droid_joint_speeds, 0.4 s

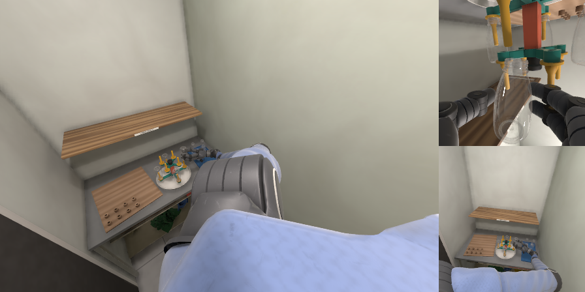R joints -22 58 -7 55 40 63 4, 548 -894 978, 93 35 11, -37 92 16, 48, tips 0 -35 177, 15 33 178, -15 37 178. Torso joints 931. Base. Head -77 38. Camera 72 -97 1759, 18 -76 -62, -97 -23 0

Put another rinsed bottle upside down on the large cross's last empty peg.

[0.11, 0.06, -0.16, -0.08, 0.03, 0.09, -0.23, 0.79, 0.000, 0.000, 0.000, 0.000, 0.000, 0.000, 0.000, 0.000, 0.000, 0.000, 0.000, 0.000, 0.000, 0.00, 0.00]
